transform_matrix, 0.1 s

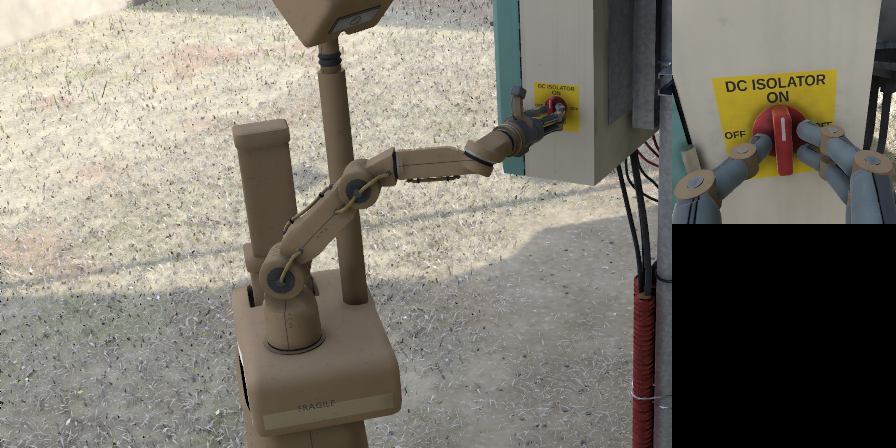R 34 531 1329, -62 79 7, 79 62 -1, 17, tips 0 -16 122, 10 15 123, -10 15 123. Camera 1843 -97 1969, -91 10 -40, 16 98 -10
matrix: 0.048 0.786 -0.616 0.034 -0.045 0.618 0.785 0.531 0.998 -0.010 0.066 1.329; gripper: 0.017; thumb: 0.000 -0.016 0.122; index: 0.010 0.015 0.123; middle: -0.010 0.015 0.123

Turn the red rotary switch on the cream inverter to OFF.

matrix: 0.049 0.787 -0.615 0.032 -0.047 0.617 0.786 0.533 0.998 -0.010 0.067 1.330; gripper: 0.008; thumb: 0.000 -0.011 0.122; index: 0.010 0.010 0.123; middle: -0.010 0.010 0.123
